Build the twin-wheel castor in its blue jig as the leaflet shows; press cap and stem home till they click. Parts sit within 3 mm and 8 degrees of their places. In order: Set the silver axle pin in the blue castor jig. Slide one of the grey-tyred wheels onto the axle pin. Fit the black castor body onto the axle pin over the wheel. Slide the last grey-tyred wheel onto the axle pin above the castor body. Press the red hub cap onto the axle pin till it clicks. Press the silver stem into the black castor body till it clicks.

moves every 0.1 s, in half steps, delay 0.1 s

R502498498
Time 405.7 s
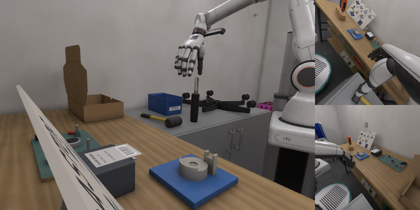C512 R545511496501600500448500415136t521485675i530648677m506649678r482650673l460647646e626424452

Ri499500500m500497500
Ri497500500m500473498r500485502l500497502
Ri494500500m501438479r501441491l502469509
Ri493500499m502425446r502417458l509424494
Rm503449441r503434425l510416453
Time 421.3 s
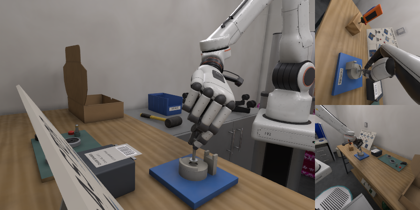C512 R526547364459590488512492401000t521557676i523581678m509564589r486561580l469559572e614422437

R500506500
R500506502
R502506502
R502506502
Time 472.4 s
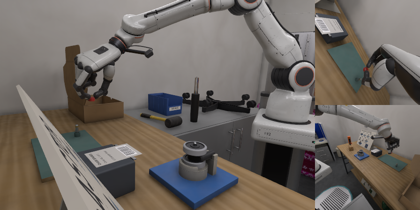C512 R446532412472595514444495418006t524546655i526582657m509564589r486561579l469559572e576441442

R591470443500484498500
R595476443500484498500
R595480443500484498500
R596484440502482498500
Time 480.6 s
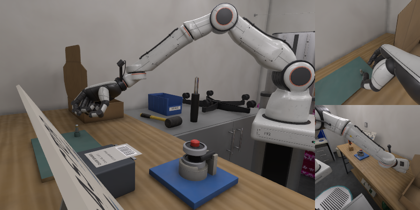C512 R430555432480570432404501529020t524538655i524596657m509562605r486557594l470556585e562457457

hold
hold
R502498498
hold
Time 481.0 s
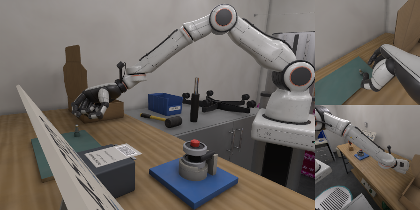C512 R430556433479570432405501530020t524538655i524596657m509562605r486557594l470556585e562457457

hold
hold
hold
R504496499
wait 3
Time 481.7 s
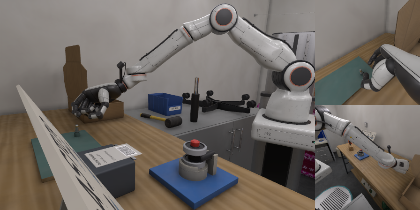C512 R430556432479570432405501530020t524538655i524596657m509562605r486557594l470556585e562457457

R499502496t500503500i500497500
R494508489t501505500i501495500
R489520474i501495500
R486526462502502502500i501495500
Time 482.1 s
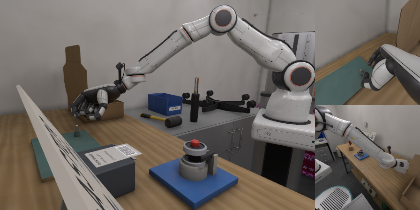C512 R429558431479570432405501530014t524541655i524592657m509562605r486557594l470556585e561458457

R486530462t500502500i500495500
R489522467i500495500
R496516478t500503500i501495500
R498506488t500503500i501495500
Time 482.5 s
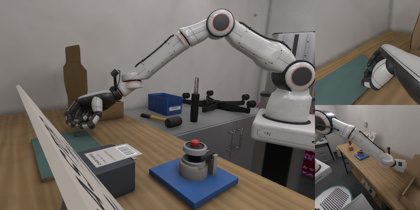C512 R426564423479571433405500531009t525544655i525586657m509562605r486557594l470556585e558462453

Rt500504500i501495500
R502498498t500504500i500495500
Rt500504500i500495500
Rt500504500i500494500
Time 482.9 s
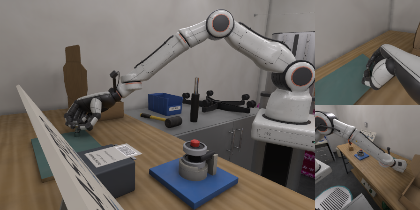C512 R426565422478571433405500531001t525549655i526580657m509562605r486557594l470556585e557463452

Rt500500499i500499499
Rt500503497i501497497m499500499r499500498l500500498
Rt501507496i502494495m500500495r500500496l501500496
Rt501509496i501492495r500500496
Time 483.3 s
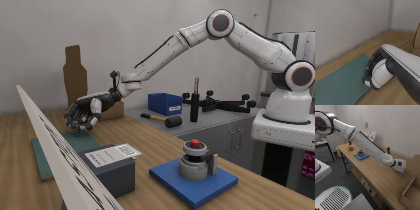C512 R426565422478571433405500531000t524550654i526578656m509562604r486557593l470556584e557463452

Ri501492496m500500495r500500496l501501496
Ri501492497m500500496r500500496l501501496
Rm500500496r500501496
Rm500500496r500501496l500501497
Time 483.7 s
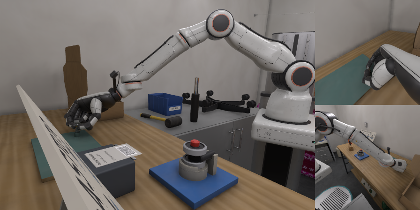C512 R426565422478571433405500531000t524551654i526577656m509562597r486557587l470557578e557463452

Rm500500496r500501496l500501497
R504494501498498500500m500500496r499501496l500501497
R504490501m500500496r499501497l500501497
R502480502
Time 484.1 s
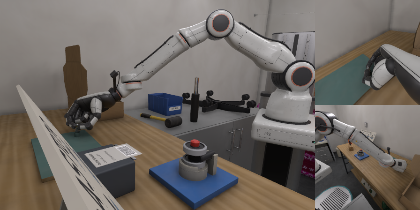C512 R426564422479571432405500530000t524551654i526577656m509562592r486558582l470558574e557463452

R504468499500498500500m500502498r500502498l500501498
R511460496505494503500
R521458492511488506500
R542462484520478510500r499502499
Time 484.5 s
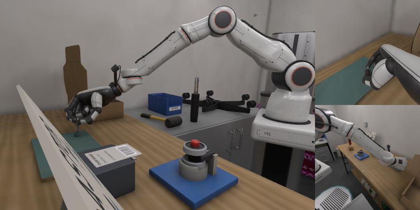C512 R427558422479572433404498527000t524551654i526577656m509564589r486560580l469559572e559460452

R560466476527468515500
R577472466532460516500
R586476463534456516500
R592480461532456516500
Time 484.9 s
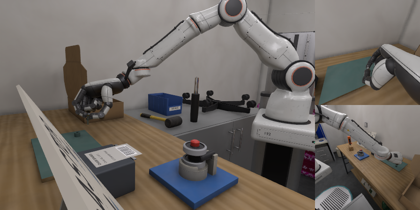C512 R441552417485582445401483502000t524551654i526577656m509564589r485561579l469559572e567450451

R596484461532456518500
R598486460530456519500
R598488460528454519500
R598490460528452519500
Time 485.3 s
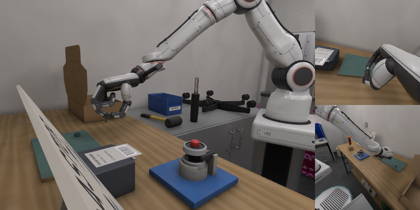C512 R461549409486591462410472466000t524551654i526577656m509564589r485561579l469559572e579439448

R598490460526454519500
R600492458525454522500
R602494459525454522500
R600496460523454522500
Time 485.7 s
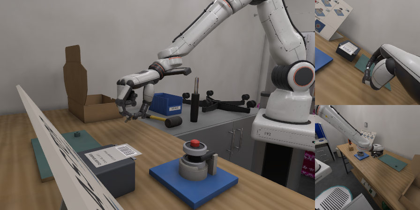C512 R481547402479595475432468434000t524551654i526577656m509564589r485561579l469559572e591431446

R600496460521452524500
R599498462521454524500
R599500462519454525500
R597502463517454525500
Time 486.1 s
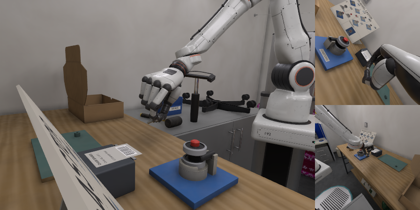C512 R502546394467593482465471411000t524551654i526577656m509564589r485561579l469559572e604425444

R599504462515452526500
R595506463515454526500
R593508463514452528500
R593512463512452528500
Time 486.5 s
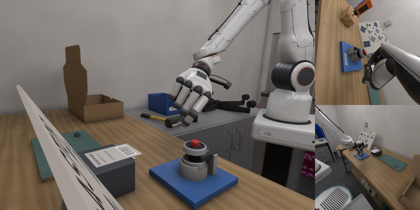C512 R522547386454586480503479402000t524551654i526577656m509564589r485561579l469559572e616421443

R587514465510454529500
R580518462508452529500
R570522462507452527500
R554532465507456523500
